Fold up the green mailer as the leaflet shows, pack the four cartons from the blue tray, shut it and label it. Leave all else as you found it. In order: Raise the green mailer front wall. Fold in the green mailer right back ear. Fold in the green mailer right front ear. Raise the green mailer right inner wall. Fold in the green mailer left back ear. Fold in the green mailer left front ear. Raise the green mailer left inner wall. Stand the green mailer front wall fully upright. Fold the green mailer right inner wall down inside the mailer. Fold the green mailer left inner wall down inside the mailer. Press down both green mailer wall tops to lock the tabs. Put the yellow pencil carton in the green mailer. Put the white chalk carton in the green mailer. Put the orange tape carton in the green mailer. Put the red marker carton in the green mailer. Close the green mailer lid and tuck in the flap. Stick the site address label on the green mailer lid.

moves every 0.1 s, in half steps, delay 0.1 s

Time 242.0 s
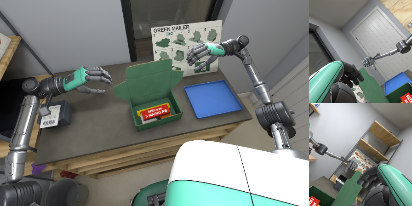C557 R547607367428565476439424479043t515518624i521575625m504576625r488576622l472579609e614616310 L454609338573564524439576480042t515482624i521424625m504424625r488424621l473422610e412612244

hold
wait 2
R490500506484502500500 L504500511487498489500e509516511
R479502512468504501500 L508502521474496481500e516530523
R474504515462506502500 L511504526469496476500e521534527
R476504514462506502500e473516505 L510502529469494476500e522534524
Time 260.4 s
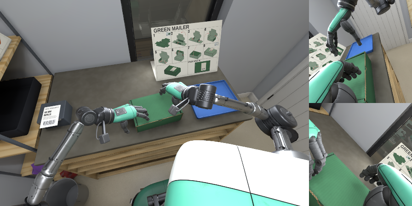C557 R520631336489599512447484583087t515496624i521598625m504598625r488598622l473595607e616621308 L484644314529596500419525447087t515505624i521402625m504402625r488401622l473405607e413628232

hold
B500498501
B498491504
B496482509
B495472514
B494464517
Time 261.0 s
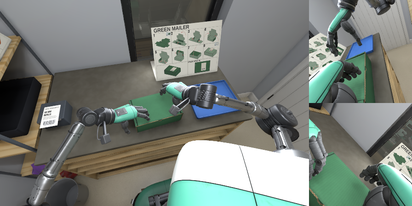C557 R522631336489599512446484582087t515496625i521598625m504598625r488598622l473595607e621621310 L486644313530596500420525446087t515505624i521402625m504402625r488401622l473405607e420628230

B492456520
B491451523
B491448526
B491446527
B490445527
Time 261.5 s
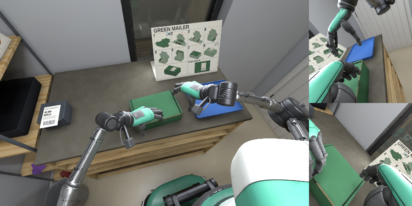C557 R538631337488599511439484578087t515496625i521598625m504598625r488598622l473595607e639621320 L505644311529596503424525439087t515505624i521402625m504402625r488401622l473405607e446628222

B491447526
B491451524
B492456521
B493462518
B495470514
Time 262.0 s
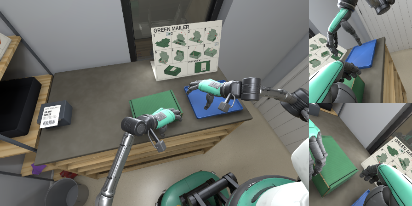C557 R554631339487599510433484572087t515496625i521598625m504598625r488598622l473595607e653621329 L522644311529596505430524433087t515505624i521402625m504402625r488401622l473405607e467628218

B496479510
B498489506
hold
hold
hold
